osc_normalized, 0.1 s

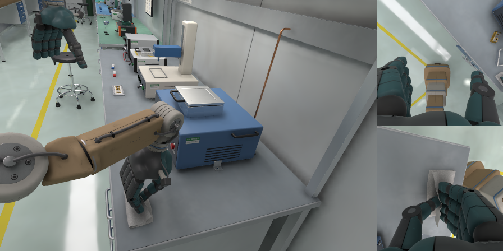R 431 -576 837, -20 16 -97, -75 62 25, 0, tips 0 -12 182, 43 7 184, 14 7 184, -14 7 184, -43 7 184. L 645 -63 1103, 0 0 -100, 0 -100 0, 156, tips 0 97 180, 43 -93 183, 14 -93 183, -14 -93 183, -43 -93 183. Camera 39 -860 1388, 80 31 -52, 43 -90 11

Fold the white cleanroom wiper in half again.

[0.000, 0.000, 0.000, 0.000, 0.000, 0.000, 1.00, 0.000, 0.000, 0.000, 0.000, 0.000, 0.000, 0.000, 0.000, 0.000, 0.000, 0.000, 0.000, 0.000, 0.000, 0.000, 0.000, 0.000, 0.000, 0.000, 0.000, 0.000, -1.00, 0.000, 0.000, 0.000, 0.000, 0.000, 0.000, 0.000, 0.000, 0.000, 0.000, 0.000, 0.000, 0.000, 0.000, 0.000]
